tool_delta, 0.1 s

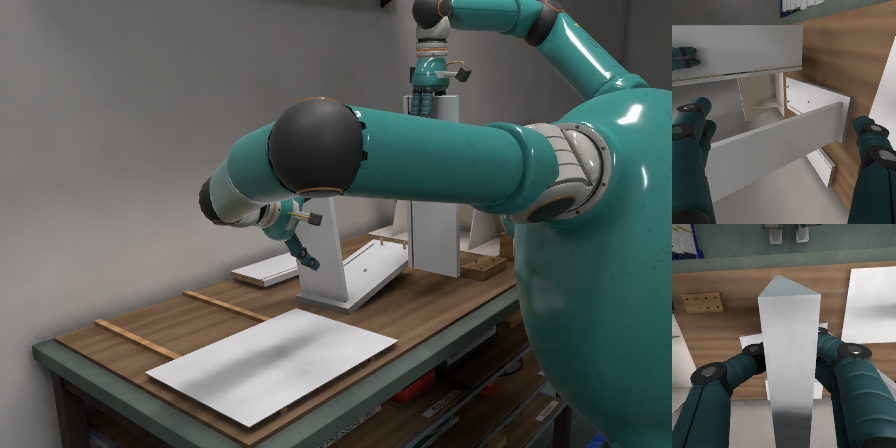R 182 120 1196, 1 100 0, -65 0 -76, 5, tips 0 -12 144, 12 10 146, -12 10 146. L -27 240 1008, 56 33 76, -28 94 -20, 126, tips 0 76 145, 12 -75 147, -12 -74 147. Base. Camera 480, -1 24 97, 100 3 0

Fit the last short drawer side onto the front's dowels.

R498474497500500500495t500528484i500475487m500474486 L468509499501498536500t500500500i500500500m500499500 B500500500
